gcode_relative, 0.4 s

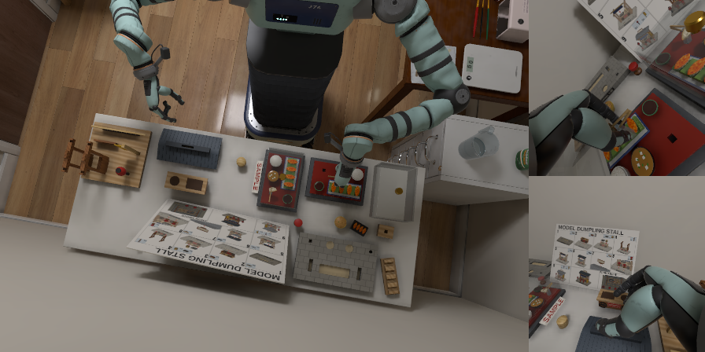R 389 -312 246, 17 64 -74, 97 -26 0, 26, tips 13 12 104, 12 66 105, 5 36 62. L 503 179 99, -8 4 -100, -100 5 8, 0, tips 13 -30 104, 13 -49 105, 5 -37 55. Base. Camera 675 -34 1184, -14 -1 -99, -11 99 0

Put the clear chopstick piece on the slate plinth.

T1 G91 G1 X0.0 Y-0.3 Z-0.1 A0.0 B0.0 C0.0 S26.3
T2 G91 G1 X-25.2 Y-28.6 Z-26.9 A0.2 B0.0 C0.5 S0.0
